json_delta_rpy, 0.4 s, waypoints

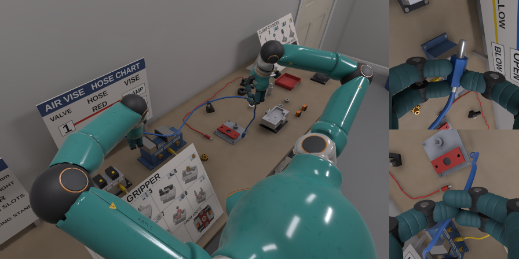R 375 -390 283, 27 -12 -95, -86 40 -30, 0, tips 0 -4 130, 12 -2 129, -12 8 132. L 561 43 275, 49 -18 -85, 78 -33 53, 6, tips 0 14 130, 12 -10 131, -12 -9 131. Base. Camera -28 376 884, 50 -55 -67, -74 -67 -1

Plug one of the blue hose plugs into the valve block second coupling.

{"right": {"position": {"x": -22.2, "y": -24.7, "z": -27.7}, "rotation": {"roll": -0.9, "pitch": 1.7, "yaw": 1.0}, "thumb": {"thumb_x": 0.0, "thumb_y": 10.1, "thumb_z": -7.2}, "index": {"index_x": 0.0, "index_y": -5.1, "index_z": -3.5}, "middle": {"middle_x": 0.0, "middle_y": -11.0, "middle_z": -6.2}}, "left": {"position": {"x": -4.5, "y": -29.7, "z": 1.9}, "rotation": {"roll": -1.3, "pitch": 0.7, "yaw": -0.5}, "grip": 0.00, "thumb": {"thumb_x": 0.0, "thumb_y": -20.9, "thumb_z": -15.6}, "index": {"index_x": 0.0, "index_y": 17.9, "index_z": -10.2}, "middle": {"middle_x": 0.0, "middle_y": 16.3, "middle_z": -10.8}}, "base": {"forward": 0.1, "left": 0.0, "turn_left": 0.0}}
